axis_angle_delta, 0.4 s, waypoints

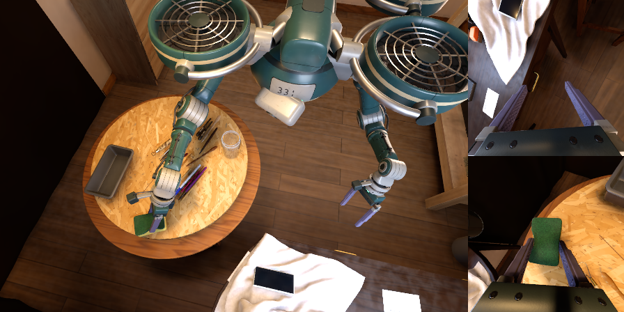R 536 -354 60, 39 -33 -86, -86 -46 -21, 52. L 345 313 -13, 43 -15 -89, -83 -47 -32, 80. Camera 631 -58 882, -42 -9 -90, -22 98 0

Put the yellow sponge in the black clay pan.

right position: -1.3 0.3 -0.3; rotation: 0.00 0.01 -1.00 4.6; gripper: 5.0
left position: 0.0 0.0 0.0
